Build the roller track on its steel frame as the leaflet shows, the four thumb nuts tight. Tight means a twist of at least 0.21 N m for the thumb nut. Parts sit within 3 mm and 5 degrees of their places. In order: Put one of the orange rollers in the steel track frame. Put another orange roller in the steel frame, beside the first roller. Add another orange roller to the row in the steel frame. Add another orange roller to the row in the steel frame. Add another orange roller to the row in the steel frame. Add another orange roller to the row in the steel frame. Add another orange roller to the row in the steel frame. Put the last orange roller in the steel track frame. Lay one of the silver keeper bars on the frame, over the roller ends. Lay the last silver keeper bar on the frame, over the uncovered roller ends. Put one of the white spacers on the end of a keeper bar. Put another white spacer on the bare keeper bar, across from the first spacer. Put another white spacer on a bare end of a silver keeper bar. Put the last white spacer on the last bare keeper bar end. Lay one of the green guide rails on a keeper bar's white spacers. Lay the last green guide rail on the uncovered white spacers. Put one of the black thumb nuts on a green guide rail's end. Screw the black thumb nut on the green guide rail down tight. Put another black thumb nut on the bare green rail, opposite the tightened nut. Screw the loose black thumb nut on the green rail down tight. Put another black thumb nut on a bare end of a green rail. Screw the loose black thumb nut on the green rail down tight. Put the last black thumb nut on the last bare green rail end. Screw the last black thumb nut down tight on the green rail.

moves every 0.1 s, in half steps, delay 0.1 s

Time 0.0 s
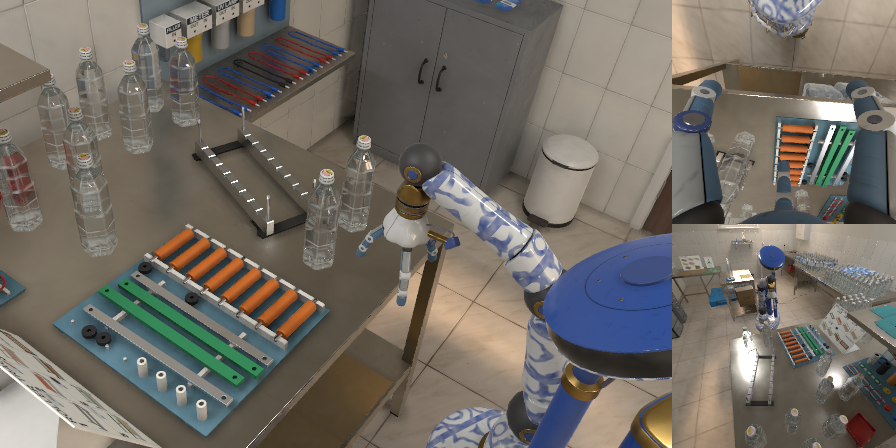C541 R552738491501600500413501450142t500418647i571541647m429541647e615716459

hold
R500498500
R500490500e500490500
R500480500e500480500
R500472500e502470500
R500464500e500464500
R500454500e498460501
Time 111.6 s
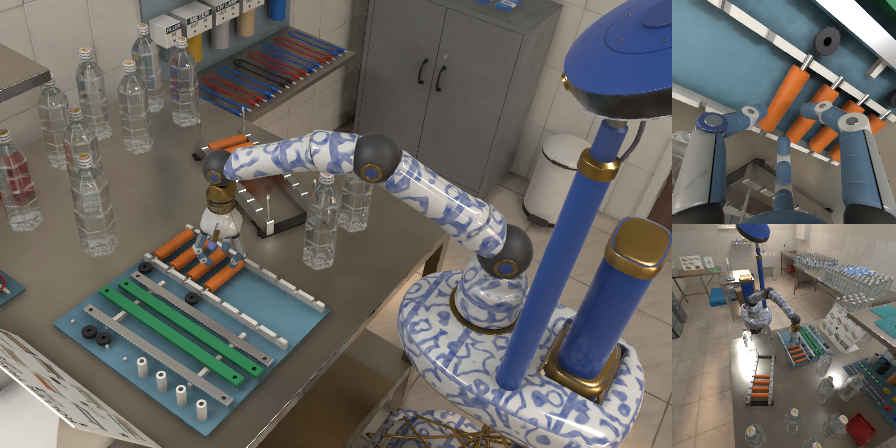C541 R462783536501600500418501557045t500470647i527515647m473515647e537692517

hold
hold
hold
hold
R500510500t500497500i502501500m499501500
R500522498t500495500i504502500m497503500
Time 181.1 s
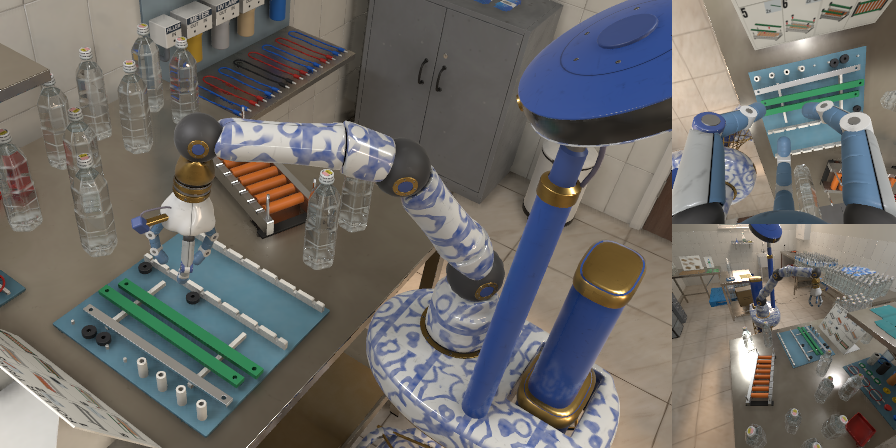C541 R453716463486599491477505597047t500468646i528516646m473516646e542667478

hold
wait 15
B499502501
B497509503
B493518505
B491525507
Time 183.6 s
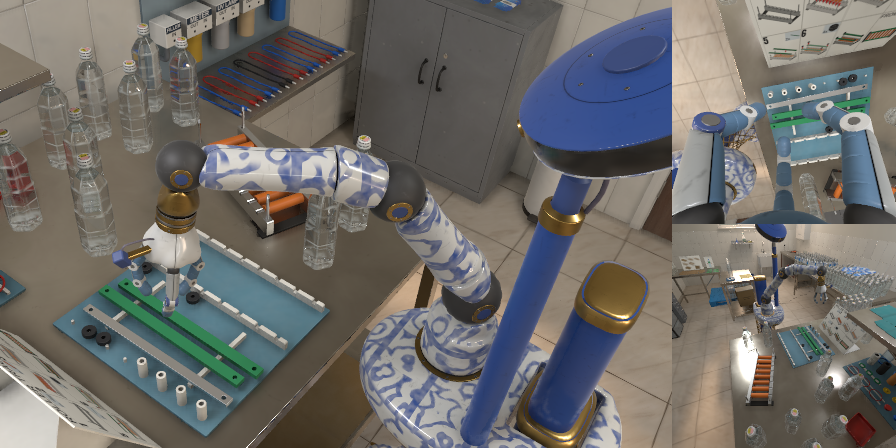C541 R450716444486599491474505596047t500468646i528516646m473516646e538667462

hold
hold
hold
hold
hold
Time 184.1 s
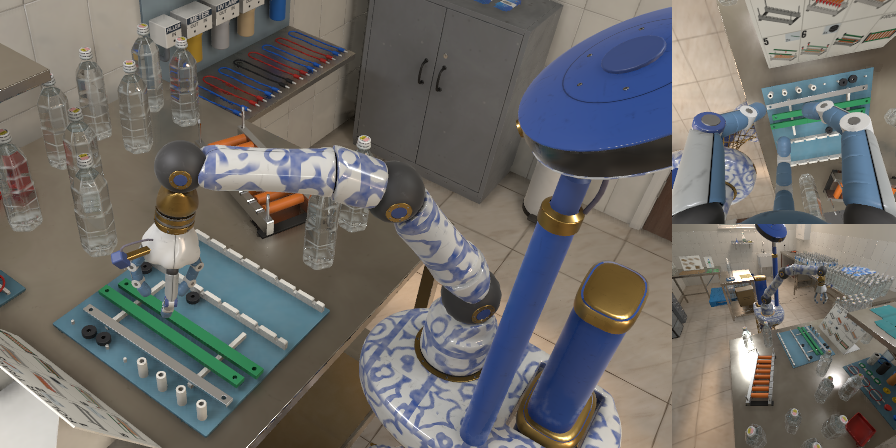C541 R450716445486599491474505596047t500468646i528516646m473516646e538667462

hold
R493516511502490500500
R488536524504476501500
R481560534508454502500
R475576543512434503500
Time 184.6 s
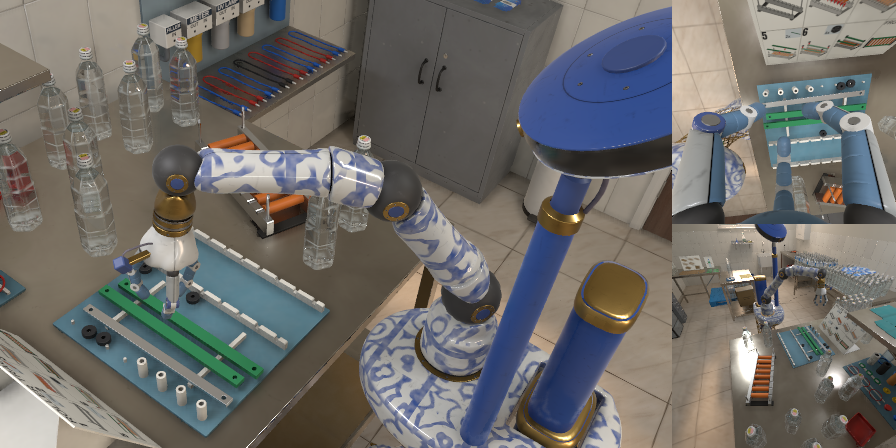C541 R448721448487599491462503592047t500468646i528516646m473516646e537668463

R472578545512424501500
R475576543512420501500
R478572540512416501500
R480568536512418501500
R479566534510418502500
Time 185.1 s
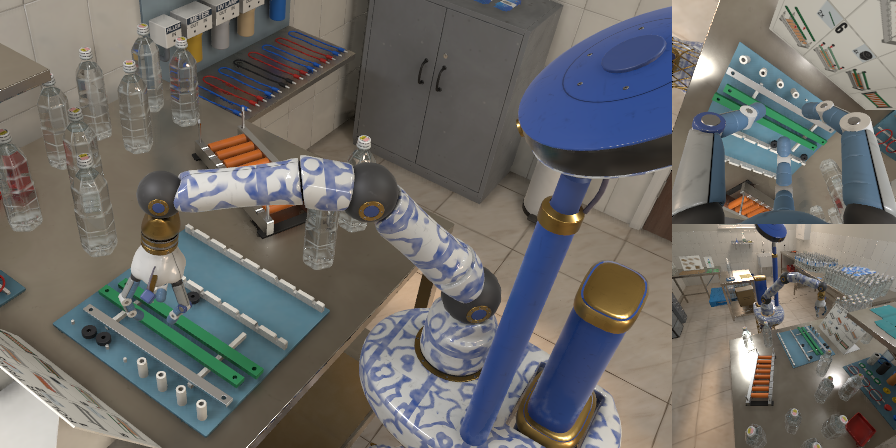C541 R442742459492600494410495543047t500468646i528516646m473516646e529674468

R480566532508418500500
R481566532508418500500
R481568532508416500500
R481572532509416498500
R480578532507418498500
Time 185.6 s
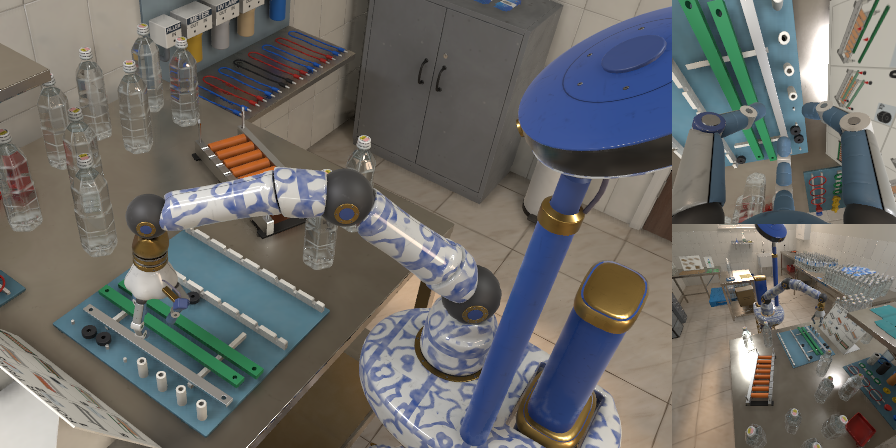C541 R437760468496600497405496468047t500468646i528516646m473516646e521682474

R480588530505422497500
R484588529505428497500
R489572520504448499500
R494552509502468500500
R499526504502484500500
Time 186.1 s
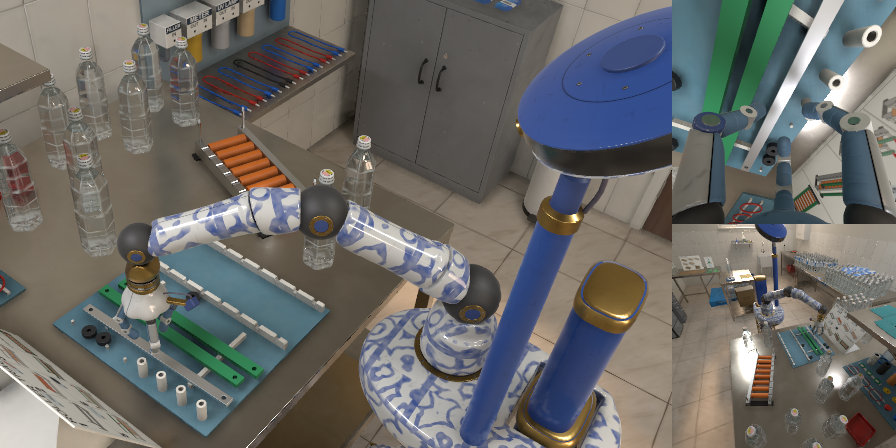C541 R433783475500600500443500418047t500468646i528516646m473516646e511697480

hold
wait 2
R500500500
hold
hold
R499512498
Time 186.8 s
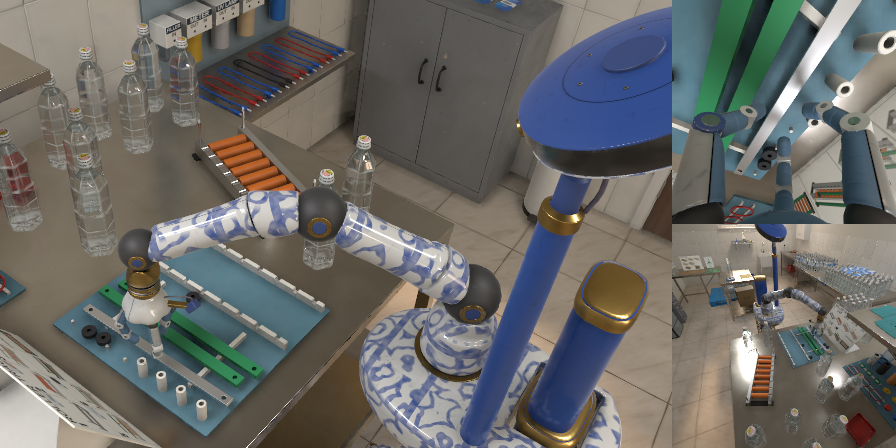C541 R433784475500600500445501417047t500468646i528516646m473516646e511697480

R497526497498502500500t500506498i492496498m508496498
R497534497t500502500i499500500m501499500
R498534500t500504499i495497499m505497499
R500532500t500512496i486492494m514492494
R500526500t500501500i499499500m502499500
